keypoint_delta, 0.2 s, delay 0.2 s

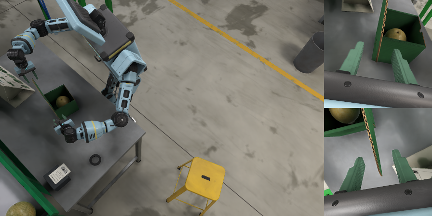R -768 1391 914, 15 97 -21, -78 -2 -63, 48. L -545 1426 641, -58 42 70, 77 2 63, 48. Base. Camera 1647, 8 88 47, 100 -9 0

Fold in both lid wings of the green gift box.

R506529492497502501498501500 L481512523500501500500500500 B500500500
